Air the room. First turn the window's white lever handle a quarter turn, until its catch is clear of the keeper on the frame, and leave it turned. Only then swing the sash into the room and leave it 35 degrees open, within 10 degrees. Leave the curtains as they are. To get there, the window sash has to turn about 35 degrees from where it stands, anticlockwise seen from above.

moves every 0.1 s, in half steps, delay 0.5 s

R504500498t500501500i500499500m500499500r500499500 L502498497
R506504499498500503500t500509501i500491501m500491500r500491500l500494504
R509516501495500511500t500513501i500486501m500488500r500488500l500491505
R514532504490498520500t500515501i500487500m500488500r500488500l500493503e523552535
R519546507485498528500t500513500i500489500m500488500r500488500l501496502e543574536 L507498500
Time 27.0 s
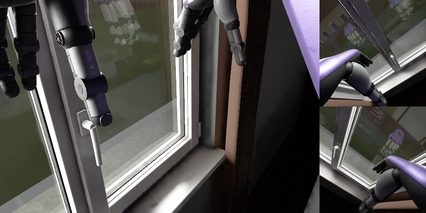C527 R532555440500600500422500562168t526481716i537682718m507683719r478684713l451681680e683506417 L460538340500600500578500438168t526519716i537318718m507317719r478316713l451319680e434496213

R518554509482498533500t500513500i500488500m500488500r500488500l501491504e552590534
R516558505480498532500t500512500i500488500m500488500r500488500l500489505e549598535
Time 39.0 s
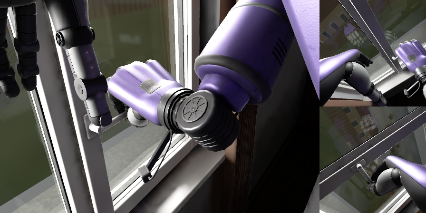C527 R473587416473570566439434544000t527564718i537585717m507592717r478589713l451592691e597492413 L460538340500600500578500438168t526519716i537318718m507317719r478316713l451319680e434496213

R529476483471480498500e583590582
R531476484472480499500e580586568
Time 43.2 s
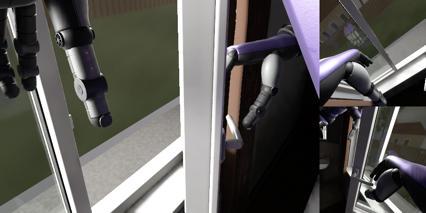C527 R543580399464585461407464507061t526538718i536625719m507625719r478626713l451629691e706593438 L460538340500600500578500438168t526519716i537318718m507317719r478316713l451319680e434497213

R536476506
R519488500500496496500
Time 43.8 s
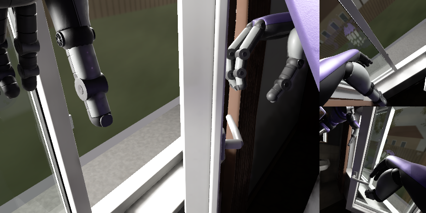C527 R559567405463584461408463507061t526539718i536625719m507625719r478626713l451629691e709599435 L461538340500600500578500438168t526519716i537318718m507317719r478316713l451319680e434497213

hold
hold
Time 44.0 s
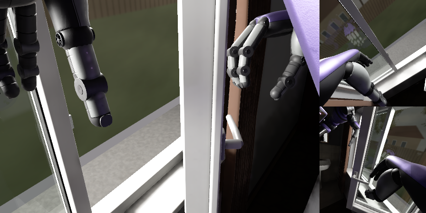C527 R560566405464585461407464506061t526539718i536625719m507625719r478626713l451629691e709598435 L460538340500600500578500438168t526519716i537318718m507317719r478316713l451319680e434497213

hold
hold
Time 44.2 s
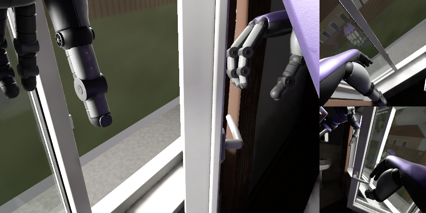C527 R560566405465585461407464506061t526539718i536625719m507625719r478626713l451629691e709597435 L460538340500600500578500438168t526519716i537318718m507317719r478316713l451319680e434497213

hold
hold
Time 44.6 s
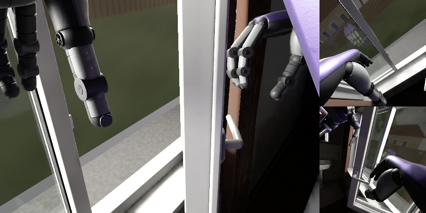C527 R560566405465585460407464506061t526539718i536625719m507625719r478626713l451629691e709597435 L460538340500600500578500438168t526519716i537318718m507317719r478316713l451319680e434497213

hold
hold
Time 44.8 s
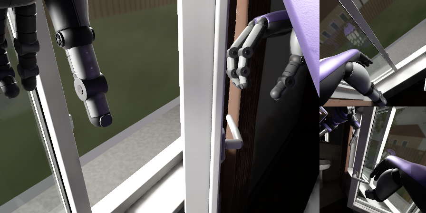C527 R560566405465585461407464506061t526539718i536625719m507625719r478626713l451629691e709597435 L460538340500600500578500438168t526519716i537318718m507317719r478316713l451319680e434497213

hold
hold
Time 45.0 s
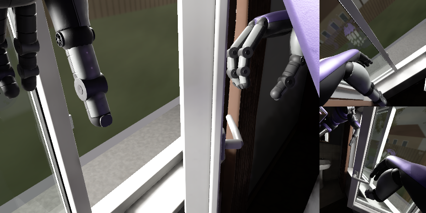C527 R560566405465585461407464506061t526539718i536625719m507625719r478626713l451629691e709597435 L460538340500600500578500438168t526519716i537318718m507317719r478316713l451319680e434497213

done
